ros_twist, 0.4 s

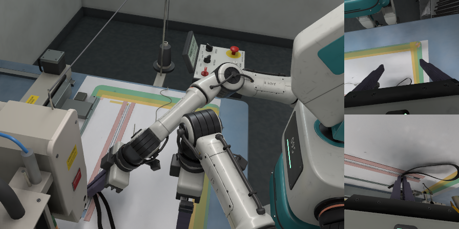R 667 108 27, 57 11 -81, -19 98 0, 7. L 394 197 185, 0 0 -100, 0 100 0, 128. Camera 405 624 866, 7 -73 -68, -98 -17 8

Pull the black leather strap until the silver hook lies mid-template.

right_twist: {linear: {x: -0.012, y: -0.035, z: 0.004}, angular: {x: 0.00, y: 0.00, z: 0.00}}
right_gripper: {position: 0.000}
left_twist: {linear: {x: 0.000, y: 0.000, z: 0.000}, angular: {x: 0.00, y: 0.00, z: 0.00}}
left_gripper: {position: 0.128}
